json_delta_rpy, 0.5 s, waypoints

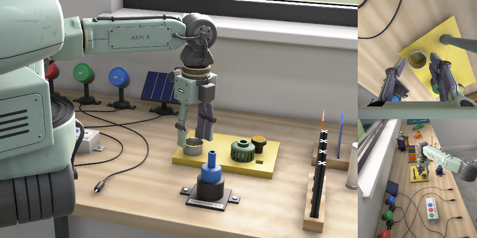R 701 234 62, 0 0 -100, 100 7 0, 59. Base. Camera 16 -612 576, 55 73 -40, 80 -60 2

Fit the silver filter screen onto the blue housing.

{"arm": {"position": {"x": 0.0, "y": 0.0, "z": -16.3}}, "base": {"forward": -0.3, "left": 0.0, "turn_left": 0.0}}
